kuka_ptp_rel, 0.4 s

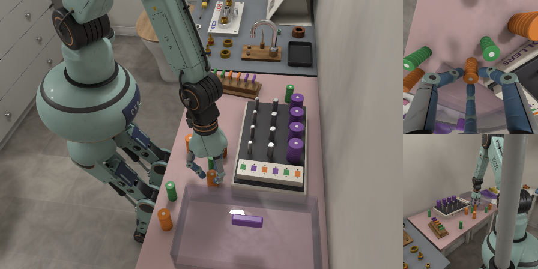R joints 32 30 115 -2 20 -39, 379 -277 65, 8 -15 -99, 98 18 5, 32, tips 0 -24 147, 21 12 147, -20 11 147. Torso joints 278. Base. Camera 499 -810 814, -17 65 -74, 98 18 -7

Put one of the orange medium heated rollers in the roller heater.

PTP_REL {A1 -0.07, A2 1.59, A3 -0.24, A4 -0.24, A5 -1.33, A6 0.32}
GRIP(10.6)
SET_thumb({thumb_x 0.0, thumb_y 4.5, thumb_z -1.3})
SET_index({index_x -5.0, index_y -3.3, index_z -1.7})
SET_middle({middle_x 4.2, middle_y -2.6, middle_z -1.6})
